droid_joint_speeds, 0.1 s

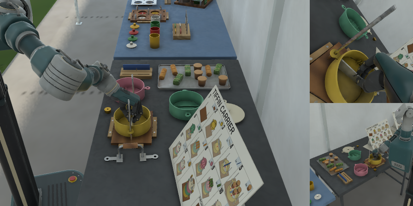R joints 73 65 -116 127 13 -75 95, 422 -253 56, 1 -21 -98, 98 -18 5, 0, tips 15 39 123, 23 53 125, 6 52 124, -10 43 56, -22 42 51. Torso joints 773. Base. Camera 259 -1294 867, 19 79 -58, 97 -25 -1

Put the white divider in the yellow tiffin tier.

[0.00, 0.00, 0.00, 0.00, 0.00, 0.00, 0.00, 1.00, -0.002, -0.103, 0.031, 0.010, 0.061, 0.019, 0.007, 0.061, 0.020, 0.000, 0.000, 0.000, 0.000, 0.000, 0.000, 0.000, 0.000, 0.000, 0.00]
